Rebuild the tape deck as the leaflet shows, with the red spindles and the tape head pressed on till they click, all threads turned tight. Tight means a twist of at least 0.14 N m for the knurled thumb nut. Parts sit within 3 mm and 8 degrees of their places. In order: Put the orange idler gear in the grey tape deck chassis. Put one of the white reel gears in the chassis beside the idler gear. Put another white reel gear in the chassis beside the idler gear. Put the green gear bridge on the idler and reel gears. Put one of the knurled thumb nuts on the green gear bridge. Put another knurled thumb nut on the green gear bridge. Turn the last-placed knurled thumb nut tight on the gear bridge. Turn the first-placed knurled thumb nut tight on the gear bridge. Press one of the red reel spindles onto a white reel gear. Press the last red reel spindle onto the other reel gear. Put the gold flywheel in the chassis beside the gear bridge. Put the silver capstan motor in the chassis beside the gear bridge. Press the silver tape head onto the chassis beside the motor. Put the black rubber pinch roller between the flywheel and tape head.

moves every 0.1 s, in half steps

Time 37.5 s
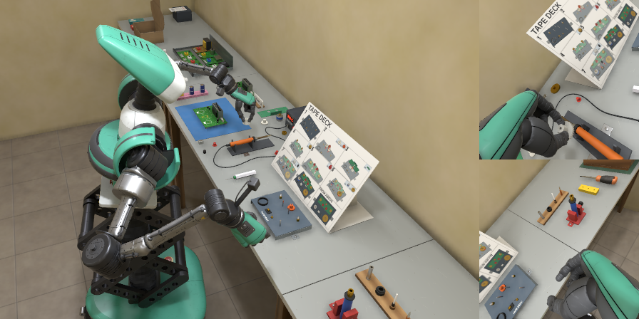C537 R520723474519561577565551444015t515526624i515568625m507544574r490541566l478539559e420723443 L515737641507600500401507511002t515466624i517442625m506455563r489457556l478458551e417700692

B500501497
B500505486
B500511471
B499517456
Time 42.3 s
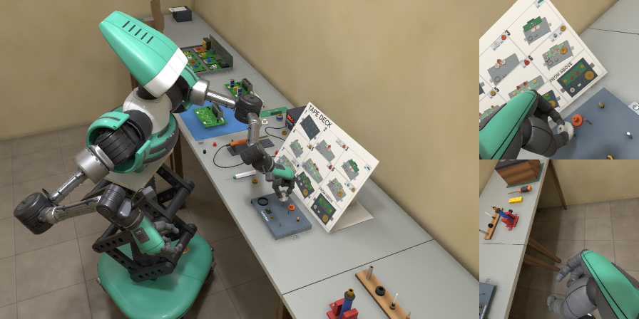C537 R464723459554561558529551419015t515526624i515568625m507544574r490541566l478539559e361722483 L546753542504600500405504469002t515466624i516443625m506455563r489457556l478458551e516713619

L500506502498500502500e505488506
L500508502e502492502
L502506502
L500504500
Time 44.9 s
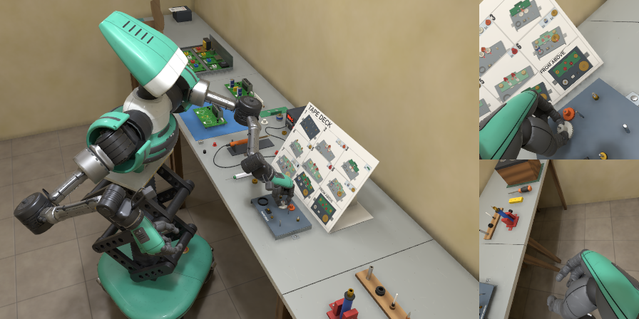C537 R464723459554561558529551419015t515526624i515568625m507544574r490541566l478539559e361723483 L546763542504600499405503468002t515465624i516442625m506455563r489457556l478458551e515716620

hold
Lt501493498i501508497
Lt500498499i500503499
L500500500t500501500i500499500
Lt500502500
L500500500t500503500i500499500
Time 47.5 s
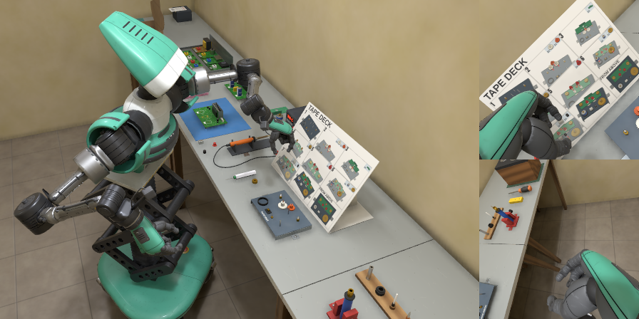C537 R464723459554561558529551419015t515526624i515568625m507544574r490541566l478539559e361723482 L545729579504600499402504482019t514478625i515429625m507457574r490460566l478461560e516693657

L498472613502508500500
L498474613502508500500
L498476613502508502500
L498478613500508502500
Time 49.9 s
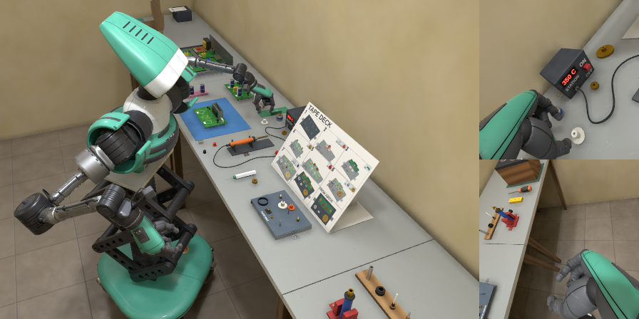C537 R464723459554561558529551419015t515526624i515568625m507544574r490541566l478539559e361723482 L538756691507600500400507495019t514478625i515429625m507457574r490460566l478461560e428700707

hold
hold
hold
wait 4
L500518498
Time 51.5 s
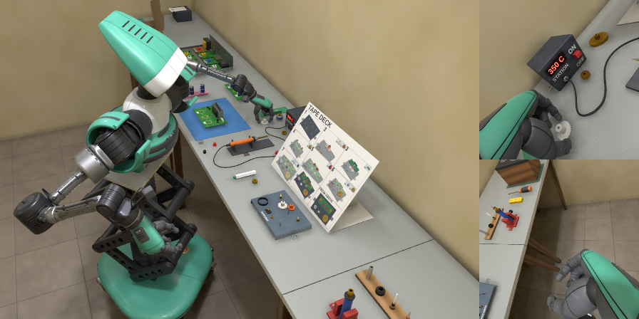C537 R464723459554561558529551419015t515526624i515568625m507544574r490541566l478539559e361722483 L538768690508600501400508494020t514478625i515429625m507457574r490460566l478461560e430701707

hold
hold
hold
L500496502t501497500i500503500
L500490504t501494500i500505500
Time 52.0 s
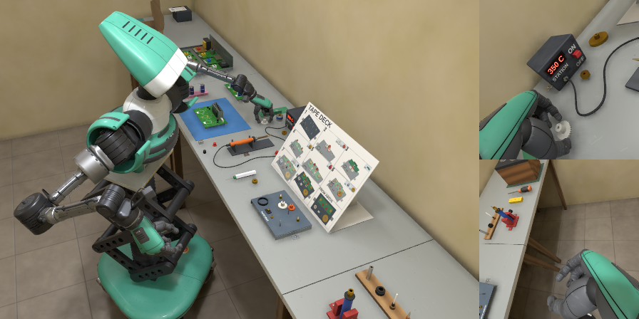C537 R463723459554561558529551419015t515526624i515568625m507544574r490541566l478539559e361723482 L538768690507600500400507494019t514477625i515429625m507457574r490460566l478461560e430701707

L502490502500500500500i500505500
L500494500t500495500i500505500
Lt500495500i500505500
Li500505500
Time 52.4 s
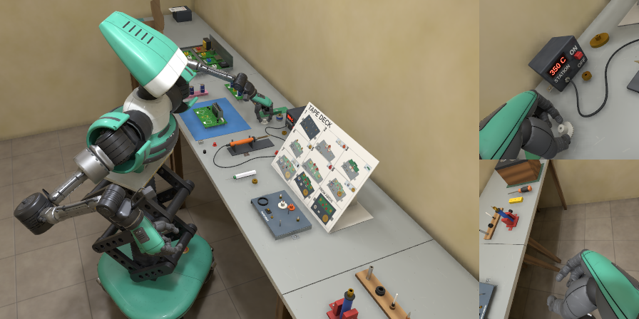C537 R464723459554561558529551419015t515526624i515568625m507544574r490541566l478539559e361723482 L538767690507600501400507494009t515470625i515435626m507457574r490460566l478461560e430701707

Lt500496500i501506500
Lt500495500i501506500
Lt500495500i501506500
L500498500t500499499i500502499
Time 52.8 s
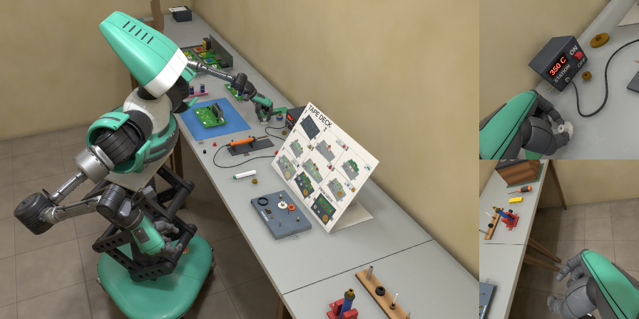C537 R464723459554561558529551419015t515526624i515568625m507544574r490541566l478539559e361723482 L538767690507600500400507494003t515467625i516440626m507457574r490460566l478461560e430701707

L500494500t500495498i500506498m500500499l501499499
L500488500t501491496i501510496m500500497r500500497l501499498
L500476500t501488496i502511496l501499497
L502464502m500500497
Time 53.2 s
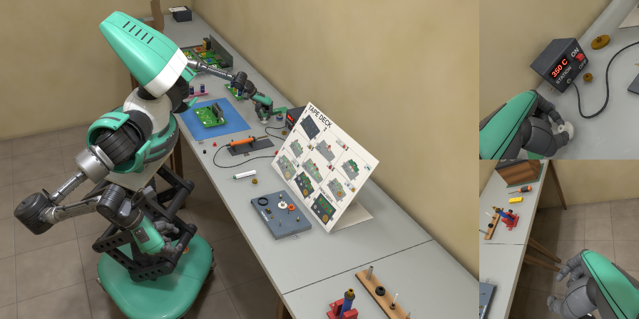C537 R464723460554561558529551419015t515526624i515568625m507544574r490541566l478539559e361723482 L538764690507600500400507494001t515466624i516442625m507457572r490460564l479460558e429700707

L502450502m500500497r500500497l501500498
L500442500m500500497l500500498e492498499
L500458500m500500497r500500497l500500498e492504499
hold
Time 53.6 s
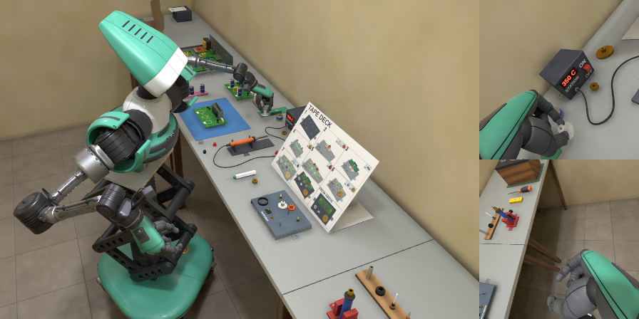C537 R464723459554561558529551419015t515526624i515568625m507544574r490541566l478539559e361722483 L538754690507600500400507495001t515466624i516442625m507457569r490460561l479460555e428700707

Lm500500497r500499497l500499498
L500500500
Lm500500497r500499498l500499498
hold
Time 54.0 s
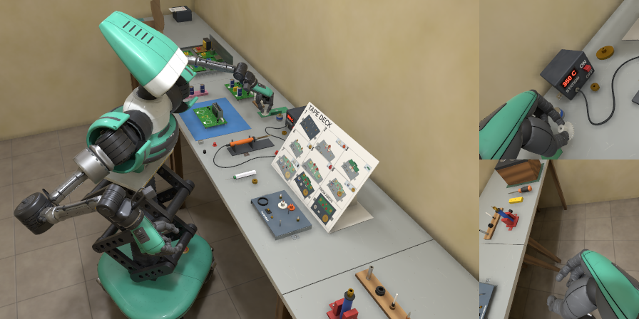C537 R464723459554561558529551419015t515526624i515568625m507544574r490541566l478539559e361723482 L538754691507600500400507495001t515466624i516442625m507457566r490459558l478459553e428700707

Lm500499498r500499498l500499498
hold
hold
L500472498500494500500m500499499r500498499
L501442492500490500500
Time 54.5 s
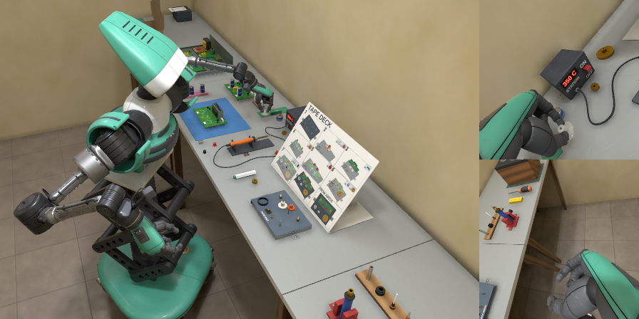C537 R464723459554561558529551419015t515526624i515568625m507544574r490541566l478539559e361723482 L538754691507600500400507494002t515466624i516442625m507455564r490459556l478458551e428700707

L505420469498482500500
L511418445498476500500
L515428420498472498500e555496511
L518444404498472498500e577498511
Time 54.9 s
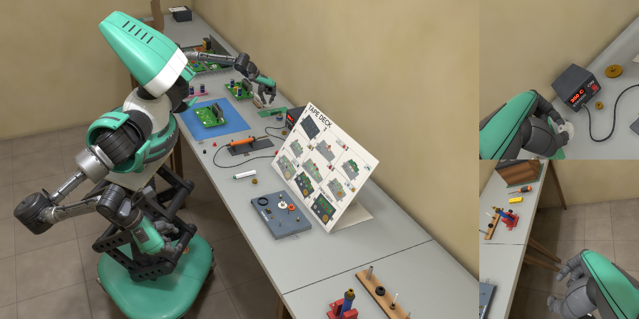C537 R463723459554561558529551419015t515526624i515568625m507544574r490541566l478539559e361722483 L539737680507600500403507478002t515466624i516442625m507455563r490457556l478458551e434698708

L519456396498472500500e605498507
L520464392498474500500
L520464390500476500500
L518466390500476500500
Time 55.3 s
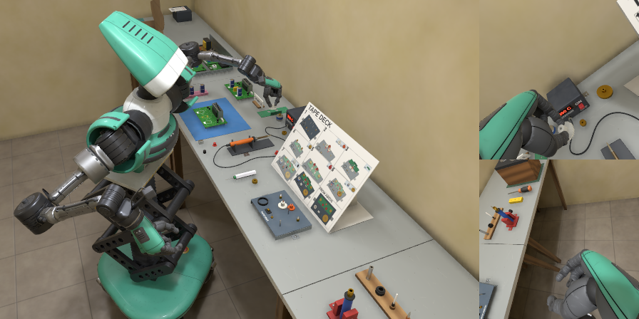C537 R464723460554561558529551419015t515526624i515568625m507544574r490541566l478539559e361723482 L543730662507600501408507462002t515466624i516442625m507455563r490457556l478458551e457697708

L518466390498476500500
L518468388498478500500
L516472386500482500500
L516476386500484500500
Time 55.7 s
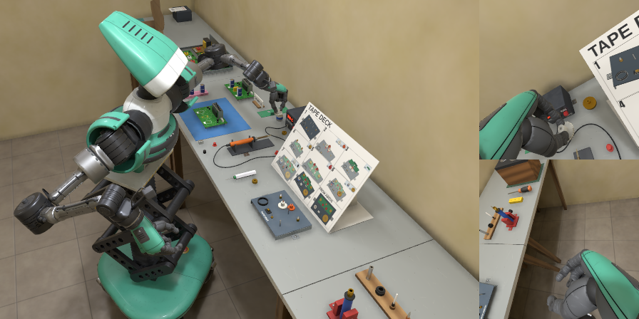C537 R464723460554561558529551419015t515526624i515568625m507544574r490541566l478539559e361723482 L547723636507600501416507447002t515466624i516442625m507455563r490457556l478458551e486695697

L514480386500486500500e608480408
L512484384500490500500e590464406
L510488387500492498500e572446403
L510494387500494498500e559444398
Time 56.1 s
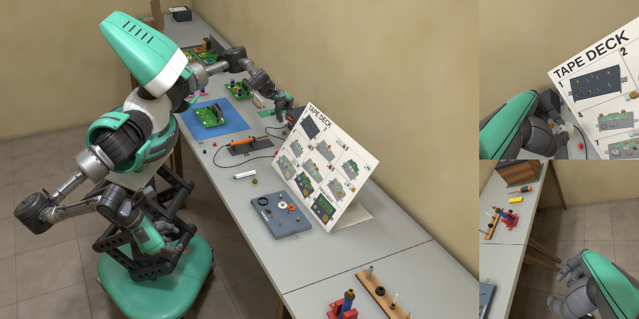C537 R464723459554561558529551419015t515526624i515568625m507544574r490541566l478539559e361723482 L549720616507600502420506440002t515466624i516442625m507455563r490457556l478458551e506689678

L508500385e547442395
L506506385e535442396
L504512387500502500500e521440394
L502520387500504500500e511440395
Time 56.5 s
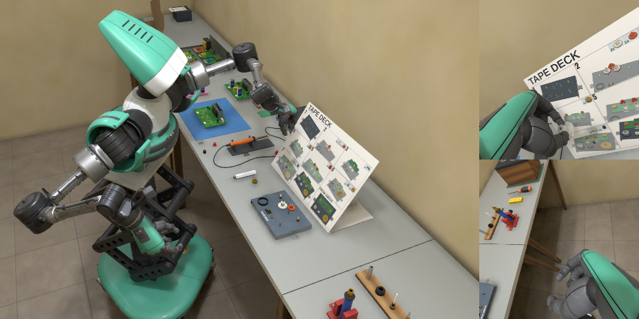C537 R464723459554561558529551419015t515526624i515568625m507544574r490541566l478539559e361722483 L551721589507600502421507439002t515466624i516442625m507455563r490457556l478458551e513676656

L502526389500506500500e503450395
L502530389500510500500e503478399
L500532392500512500500e503500403
L496538392500514500500e503518401
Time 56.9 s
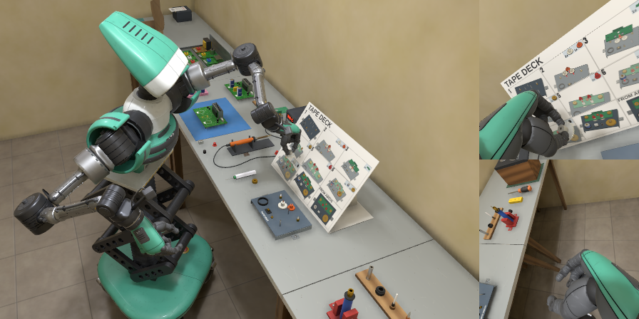C537 R464723459554561558529551419015t515526624i515568625m507544574r490541566l478539559e361723482 L551727566506600503418507443002t515466624i516442625m507455563r490457556l478458551e514671634

L494540392500516498500e498522406
L494544392500518500500e492528408
L497550396500518500500e490540411
L497558404500520500500e491554422
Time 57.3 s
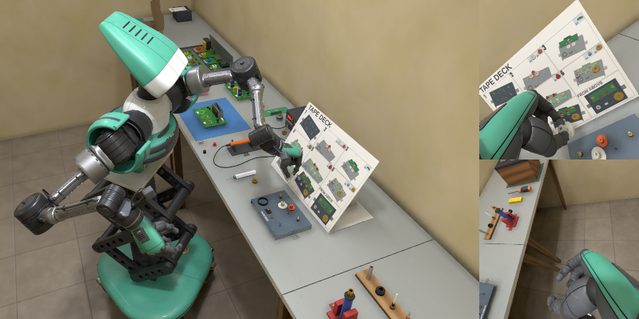C537 R464723459554561558529551419015t515526624i515568625m507544574r490541566l478539559e361723482 L550736544506600503412507452002t515466624i516442625m507455563r490457556l478458551e513676614

L495568426500520500500e493554442
L496578450500518500500e494546460
L498572476500512500500
L501556492t502489497
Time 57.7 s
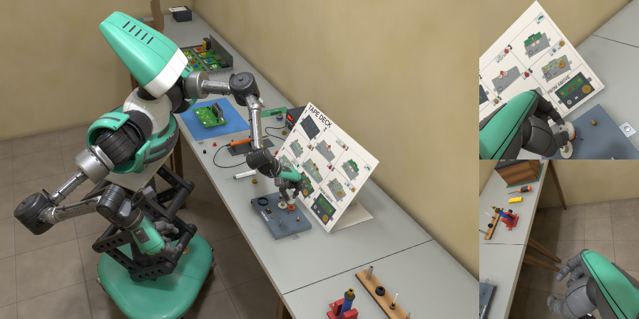C537 R464723459554561558529551419015t515526624i515568625m507544574r490541566l478539559e361723482 L550750533506600503408507463002t515466624i516442625m507455563r490457556l478458551e511686604

L500530500
L500512502
hold
hold
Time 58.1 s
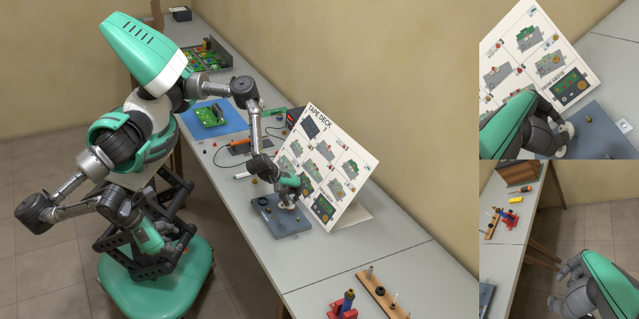C537 R464723459554561558529551419015t515526624i515568625m507544574r490541566l478539559e361723482 L550754533506600503407507463002t516466624i516442625m507455563r490457556l478458551e512688604

L496502498
L494506497
L494508497
L498508498
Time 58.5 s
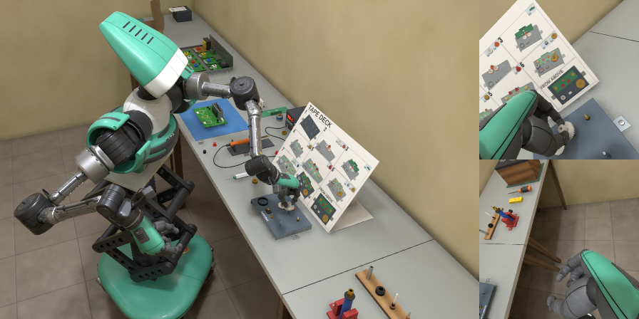C537 R464723459554561558529551419015t515526624i515568625m507544574r490541566l478539559e361723482 L549756532506600503407507463002t516466624i516442625m507455563r490457556l478458551e512689604

L498508500
L500508500
hold
L500502500
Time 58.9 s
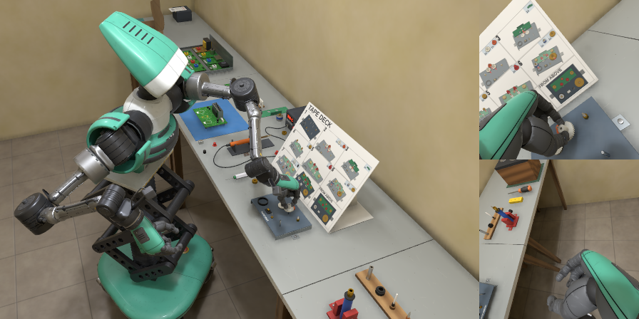C537 R464723459554561558529551419015t515526624i515568625m507544574r490541566l478539559e361723482 L549757532506600503407507463002t516466624i516442625m507455563r490457556l478458551e512690603

hold
hold
L500504500
L498512500
L498518500
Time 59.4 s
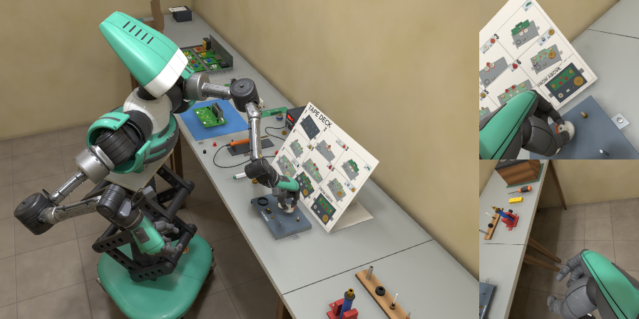C537 R464723459554561558529551419015t515526624i515568625m507544574r490541566l478539559e361723482 L549758532506600503407507463002t516466624i516442625m507455563r490457556l478458551e512690603

L498520500
L498520500e502522502
L498518500e502524504
L500514500
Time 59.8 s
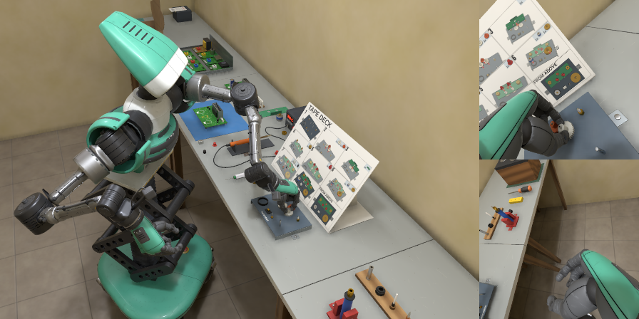C537 R464723459554561558529551419015t515526624i515568625m507544574r490541566l478539559e361723482 L549763532506600503407507463002t516465624i516441625m507455563r490457556l478458551e512694603

L498510500
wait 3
Lt500495499i501506498
Lt500501500i500501500
L500500502i500499500
Lt500502500i500499500
Lt500502500i500498500
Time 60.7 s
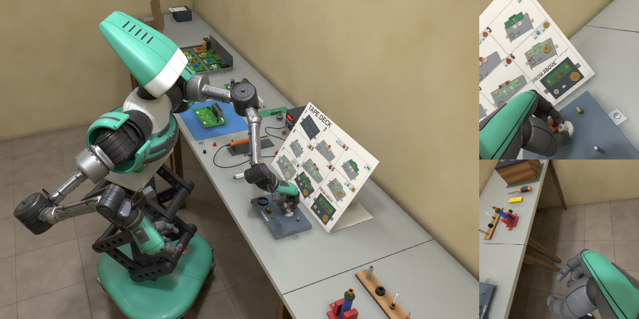C537 R464723459554561558529551419015t515526624i515568625m507544574r490541566l478539559e361723482 L549763532506600503407507463004t516466624i516439626m507455563r490457556l478458551e512695603

L500500500t500503500i500497500
Lt499510500i499491499m500502503r500502504l501502502
Lt499514500i499491500m500501503l500501503
Lt499509500m500501507r500502507l501502506
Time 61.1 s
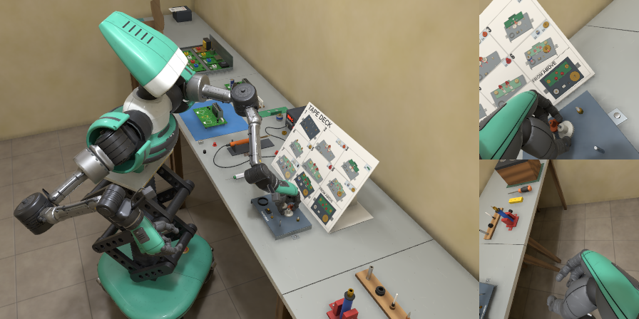C537 R464723459554561558529551419015t515526624i515568625m507544574r490541566l478539559e361723482 L549763532506600503407507463018t515477624i515430625m507456566r490459559l478460553e512695603

Lt500503500m499501507l500500504
Li500499500m499500506r500500504l500500502
Lm500500502r500500502l500500502
Lm500500502r500500502
Lm500500502r500500502
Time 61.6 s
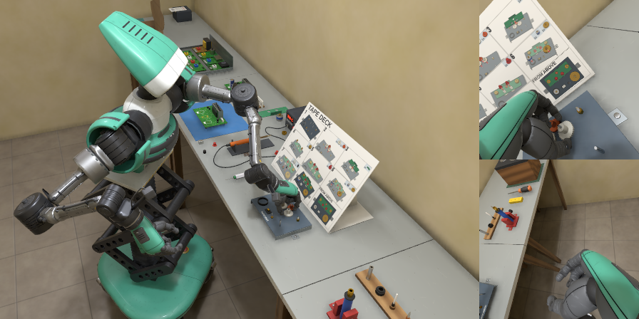C537 R464723459554561558529551419015t515526624i515568625m507544574r490541566l478539559e361723482 L549763532506600503407507463020t515478624i515428626m506457572r490459564l478460558e512695603

L500486500l501500501
L500464500
L500436504500506500500l500500501
L499414510500514500500l500501501
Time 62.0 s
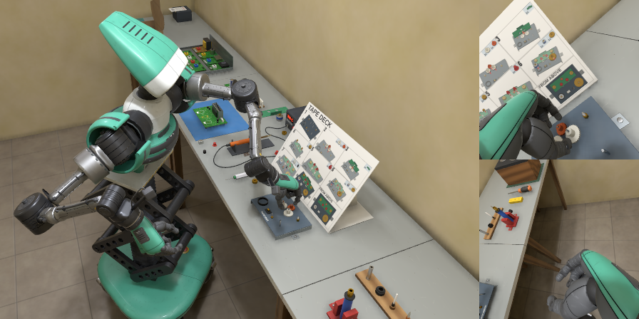C537 R464723459554561558529551419015t515526624i515568625m507544574r490541566l478539559e361723482 L549754532507600503406507466020t515478624i515428626m506457574r490459566l479460559e512692605

L499424512500514500500
L499458508
hold
hold
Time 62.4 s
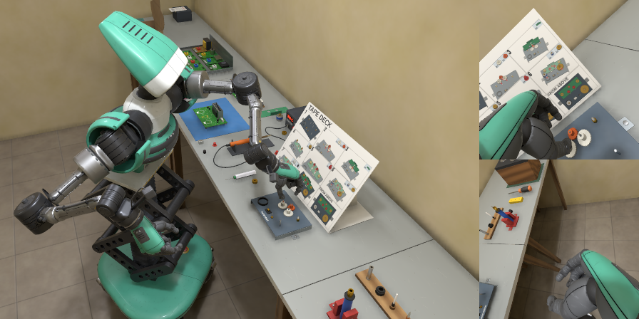C537 R464723460554561558529551419015t515526624i515568625m507544574r490541566l478539559e361723482 L549747534507600502405507470020t515478624i515428626m506457574r490459566l479461559e514687609

hold
hold
hold
Lt500504501i500495501m500500505
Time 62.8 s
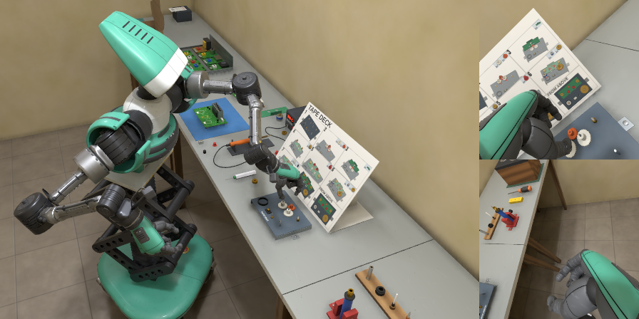C537 R464723459554561558529551419015t515526624i515568625m507544574r490541566l478539559e361723482 L549747534507600502405507470020t515478624i515428626m506457574r490459566l479461559e514687609

Lt499514502i501484502m499497521
Lt500525501i503476501m498476542
Lt500529498i507476498m499445544
Lt500522497i506481497m499446529
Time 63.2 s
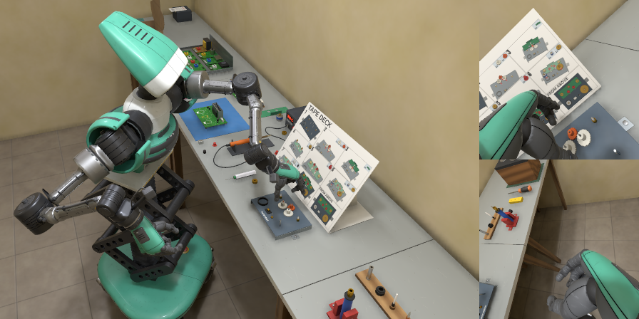C537 R464723459554561558529551419015t515526624i515568625m507544574r490541566l478539559e361723482 L549747534507600502405507470077t515505625i520402627m504422622r490459566l479461559e514687609

Li506490497m502460509
Lt500504499i503494498m502482500
hold
L499494506500504500500t500497501i500506501m501504500
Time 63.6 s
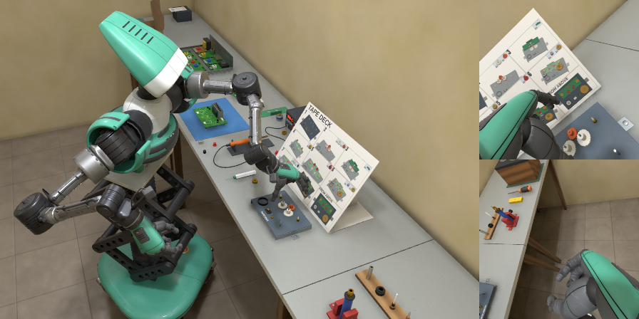C537 R464723459554561558529551419015t515526624i515568625m507544574r490541566l478539559e361723482 L549747534507600502405507470096t515512623i524394624m506394625r490459566l479461559e514687609

L497470530500516500500t500492501i500512501m500511500e510468549
L493446561500530500500t500489501i500515501m500513500
L490446587500538500500t500488500i500512500m500512500
L487464600500540500500t500488500i500512500m500512500
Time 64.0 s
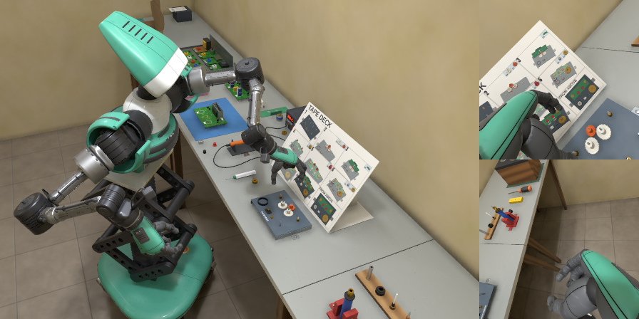C537 R464723459554561558529551419015t515526624i515568625m507544574r490541566l478539559e361723482 L548738544508600501401508488077t515501624i524410625m506408625r490459566l479461559e516680626

L487478604500540500500t500488500i500512500m500512500
L487482602502540500500t500486500i500512500m500512500e487494644
L489482601502540498500t500488500i500512500m500512500e474500641
L489484603504538498500t500489500i500512500m500512500e458508642
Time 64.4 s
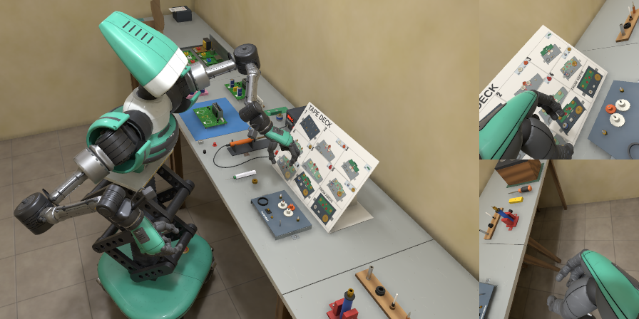C537 R464723459554561558529551419015t515526624i515568625m507544574r490541566l478539559e361723483 L545734565510599498402510516046t515486624i524425625m506423625r490459566l479461559e514678655

L489484607504538498500t500490500i500512500m500512500e444520641
L490482609504538496500t500490500i500511500m500512500e428528639
L492484611506538495500t500490500i500506500m500505500e415538630
L494486613508538497500t500491500i500503500m500505500
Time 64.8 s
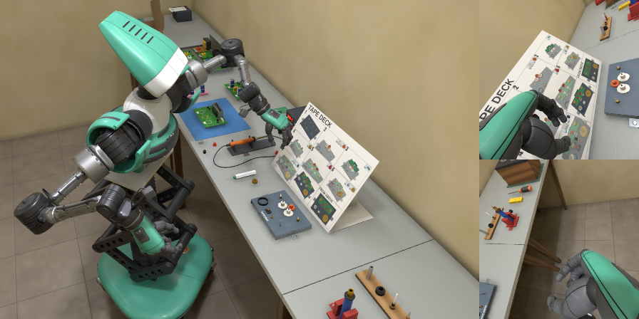C537 R464723459554561558529551419015t515526624i515568625m507544574r490541566l478539559e361723483 L543730590514599498412513546020t515472624i524438626m506436625r490459566l479461559e500684683

L496490615510536497500t501497499i500503499m500503499
L496494617510534497500t500499500i500501500m500502500
L496498617510532499500t500499500i500501500
L497500619510532501500t500494499i499502499m500502499r500500499l500500499
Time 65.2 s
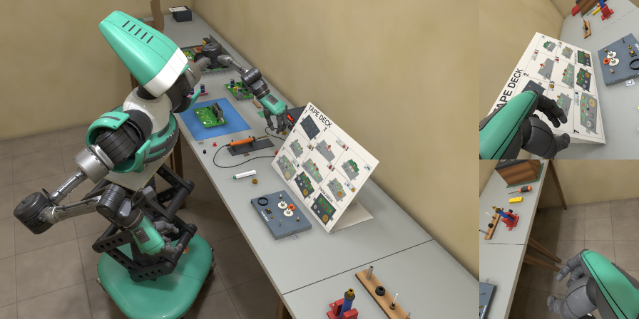C537 R464723459554561558529551419015t515526624i515568625m507544574r490541566l478539559e361722483 L542729611515599500424512564015t515470624i524440625m506439625r490459566l479461559e478695702

L499504619510530503500t500499500i500499500m500501500r500501500l501500500e409552534
L500506616510528505500t500498500i500501500m500502500e426546523
L500508614510526505500t501494498i500503499m500503499r500500499l500499499e437542514
L500508616509526505500t500500501i500499500m500499500r500500501l500500501
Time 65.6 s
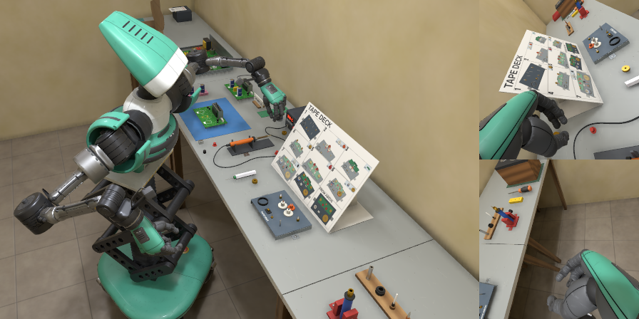C537 R464723459554561558529551419015t515526624i515568625m507544574r490541566l478539559e361723483 L542730638513599503440505580007t516464623i523442624m506442624r490460565l479461559e462705707

L500510616507524507500t500501501r500500501l500500501
L503512618507522509500l500500501
L506514616505520510500
L510514616503518508500e492506501
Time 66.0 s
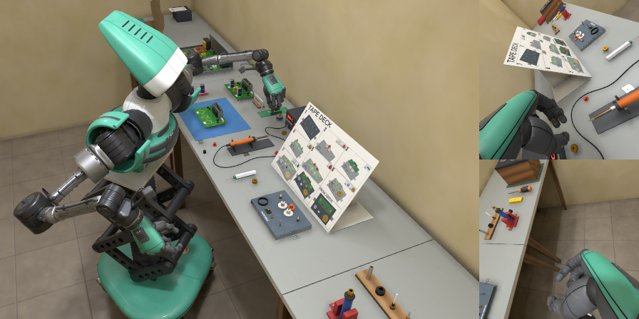C537 R463723459554561558529551419015t515526624i515568625m507544574r490541566l478539559e361722483 L542732659509599504452501587012t515467625i523439625m506439625r490460566l479461560e455708708

L512516615501516508500e502504500
L514518615501514508500e512498499
L518516615501510508500e520490498
L518518615501508506500e528486498
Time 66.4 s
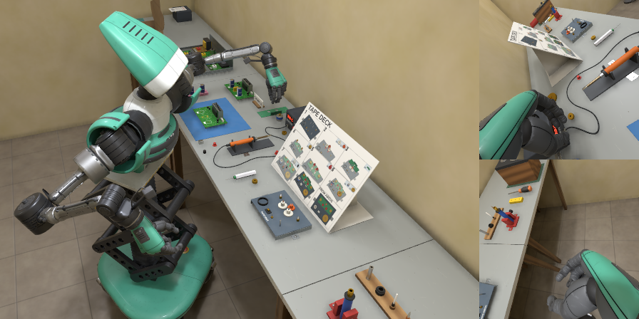C537 R464723460554561558529551419015t515526624i515568625m507544574r490541566l478539559e361723482 L545736685504600502461500592012t515467625i523439625m506439625r490460566l479461560e456708708

L518526613501506506500e534482497
L517538605499504506500e538482495
L514558585
L510570563500500504500
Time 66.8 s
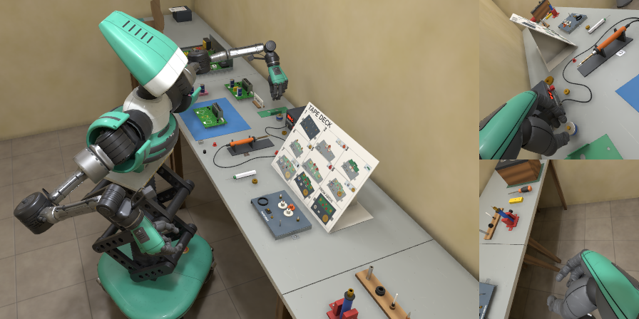C537 R464723459554561558529551419015t515526624i515568625m507544574r490541566l478539559e361722483 L548743703502600500463501593012t515467625i523439625m506439625r490460566l479461560e463705707

L503572536500498504500
L501556516
L500532504
L500512500
